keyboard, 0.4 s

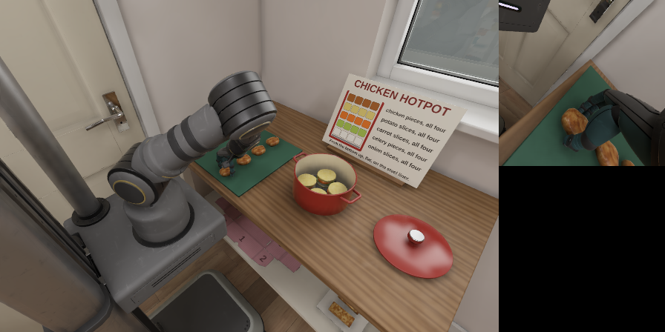R -104 604 655, 0 100 0, -66 0 75, 40, tips 13 11 105, 18 63 106, 3 65 106. Base. Camera 625, -3 67 74, 100 4 0

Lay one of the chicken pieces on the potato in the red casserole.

> x17 thumb 0 6 -1 index 0 -2 0 middle 0 -1 0
